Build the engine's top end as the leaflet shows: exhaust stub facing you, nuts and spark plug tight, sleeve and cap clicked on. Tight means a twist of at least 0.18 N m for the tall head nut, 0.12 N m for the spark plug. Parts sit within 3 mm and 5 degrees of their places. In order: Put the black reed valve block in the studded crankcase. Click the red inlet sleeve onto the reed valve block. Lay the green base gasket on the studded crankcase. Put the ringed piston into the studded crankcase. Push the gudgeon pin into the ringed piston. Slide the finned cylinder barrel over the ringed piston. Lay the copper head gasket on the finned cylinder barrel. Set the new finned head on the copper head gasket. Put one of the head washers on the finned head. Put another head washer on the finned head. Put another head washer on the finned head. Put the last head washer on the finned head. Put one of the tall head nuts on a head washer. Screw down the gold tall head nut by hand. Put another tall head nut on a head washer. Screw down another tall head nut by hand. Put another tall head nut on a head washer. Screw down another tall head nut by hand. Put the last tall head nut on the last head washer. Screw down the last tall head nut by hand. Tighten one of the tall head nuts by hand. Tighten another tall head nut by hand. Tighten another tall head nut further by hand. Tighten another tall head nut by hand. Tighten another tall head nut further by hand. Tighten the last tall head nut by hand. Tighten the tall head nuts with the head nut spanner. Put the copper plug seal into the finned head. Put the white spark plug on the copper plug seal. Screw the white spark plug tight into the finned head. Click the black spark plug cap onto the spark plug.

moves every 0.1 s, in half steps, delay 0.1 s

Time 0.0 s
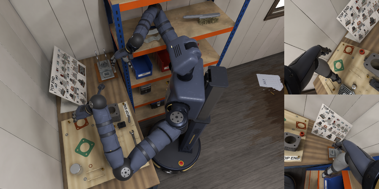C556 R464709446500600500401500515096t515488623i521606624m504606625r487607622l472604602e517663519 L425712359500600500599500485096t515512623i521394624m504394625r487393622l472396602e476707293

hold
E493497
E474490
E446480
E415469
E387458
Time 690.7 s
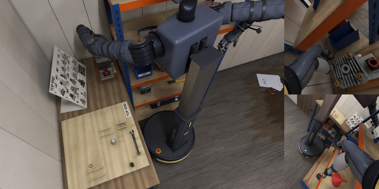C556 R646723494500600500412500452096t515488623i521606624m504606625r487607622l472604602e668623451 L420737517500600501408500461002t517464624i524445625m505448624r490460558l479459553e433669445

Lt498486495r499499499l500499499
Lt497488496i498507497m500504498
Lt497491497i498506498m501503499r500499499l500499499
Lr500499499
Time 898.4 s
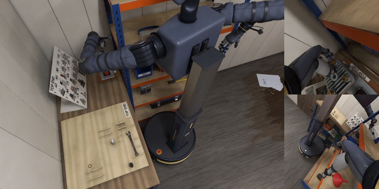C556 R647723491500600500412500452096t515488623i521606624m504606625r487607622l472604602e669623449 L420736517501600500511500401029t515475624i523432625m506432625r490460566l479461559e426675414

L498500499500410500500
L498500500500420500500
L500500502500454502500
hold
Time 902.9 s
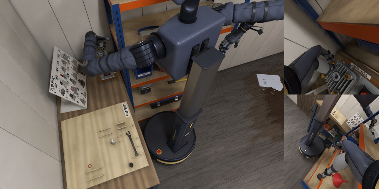C556 R647723491500600500412500452096t515488623i521606624m504606625r487607622l472604602e669623449 L420736517501600501492501400004t515463624i523442625m506446623r490458556l478458551e428679415

L500500502500504500500
L500500502500524500500
L500500502498546500500
L500500502498554500500
L503500503500552500500
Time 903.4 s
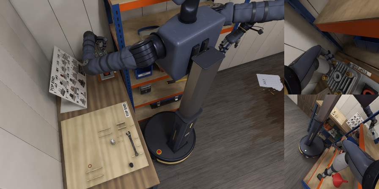C556 R647723491500600500412500452096t515488623i521606624m504606625r487607622l472604602e669623449 L420736517501600500480501402004t515463624i523442625m506446623r490458556l478458551e429679418

L502500501500534500500
Lt502485495i499508497m500502499r499499500
L502500500500502500500
Li499507498
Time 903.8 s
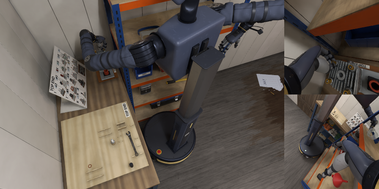C556 R647723491500600500412500452096t515488623i521606624m504606625r487607622l472604602e669623449 L420737517501600500451500413000t514460623i523445625m506448622r490457556l478458551e430678424

L502500501m500501500
Li498509497m500502500
Lt503491497i499506498m500501500
Lt502497499i500502499m500499500
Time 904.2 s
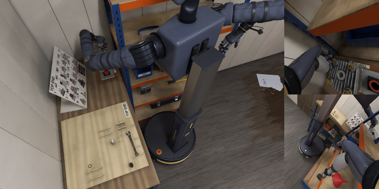C556 R647723491500600500412500452096t515488623i521606624m504606625r487607622l472604602e669623449 L420736517501600500451501413000t513459623i524445625m506449622r489457556l478458551e430678424

Lt501500500i500499500m500498500
Lt501501500i499498500m500497500
Lt501502500i499497500m500495501
Lt501502499i500496499m500495500
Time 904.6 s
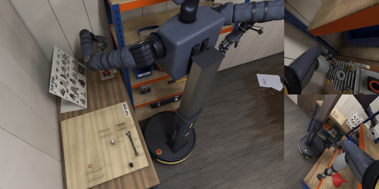C556 R647723491500600500412500452096t515488623i521606624m504606625r487607622l472604602e669623449 L420736518501600500451501413002t512462623i524442626m506448622r489457556l478458551e430678424

Lt503511500i500489500m500486502r500502503l501502502
Lt504513500i500491500r500501503l500501503
Lt503511501m500491502r500502506l500502506
Lt501504501r500501504
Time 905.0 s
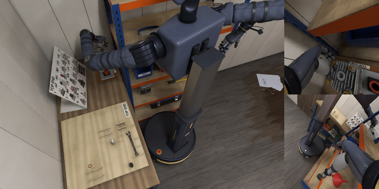C556 R647723491500600500412500452096t515488623i521606624m504606625r487607622l472604602e669623449 L420736518501600500451501413024t514472623i524433625m506435624r490458558l479460553e430678424

Lt500499501l500500503
Lr500500502l501500502
hold
Lr500500502
Lr500500502l500500501
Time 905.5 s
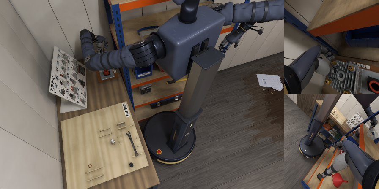C556 R647723491500600500412500452096t515488623i521606624m504606625r487607622l472604602e669623449 L420737518501600500451500413028t515475625i524432625m506432625r490459564l479461559e430678424

hold
hold
Lr500501501
hold
hold
L498500499
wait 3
